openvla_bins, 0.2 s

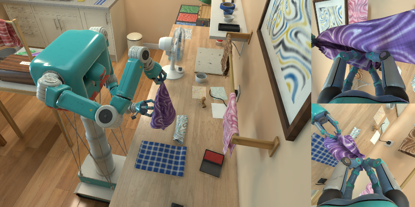R 27 -119 1099, 45 41 79, 89 -13 -44, 3, tips 0 -8 121, 2 0 118, 0 9 121, -10 0 122. L 2 26 1258, 86 1 -52, -6 100 -8, 18, tips 0 16 121, 14 0 121, 0 -15 121, -15 0 121. Base. Camera 2011, -1 -73 -69

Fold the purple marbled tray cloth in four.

128 128 128 128 128 128 0 128 128 128 128 128 128 128 128 128 128 128 128 128 128 128 128 128 128 26 128 125 127 125 128 127 128 132 127 132 128 127 128 128 128
